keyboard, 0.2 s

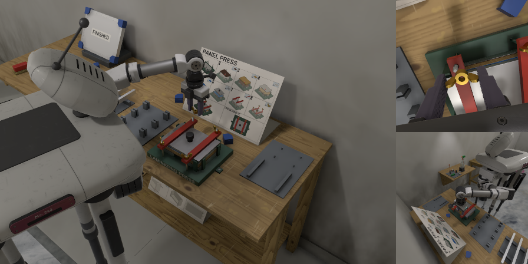R -15 886 1187, 0 100 -1, 75 -1 -66, 42. Base. Camera 1029, 0 65 76, 100 1 0

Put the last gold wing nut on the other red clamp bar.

> a9 w3 x12
